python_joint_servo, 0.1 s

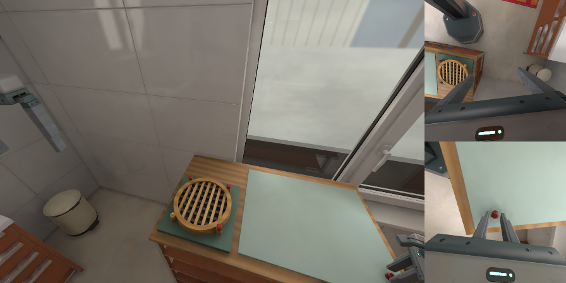R joints 82 104 -121 108 -102 53 -47, 260 -657 39, 0 0 -100, 82 -57 0, 31. L joints 128 67 -99 108 113 -110 44, 474 424 500, 0 0 -100, 0 100 0, 128. Torso joints 798. Base. Camera 140 -7 739, 81 -6 -59, -7 -100 0
right.servo_j([1.425, 1.813, -2.107, 1.892, -1.778, 0.919, -0.826])
right.gripper.move(0.031)
left.servo_j([2.239, 1.168, -1.725, 1.890, 1.975, -1.922, 0.775])
left.gripper.move(0.128)
torso.move(0.798)
base.move(0.000, 0.000, 0.000)

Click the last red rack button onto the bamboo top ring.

right.servo_j([1.414, 1.789, -2.136, 1.872, -1.783, 0.877, -0.816])
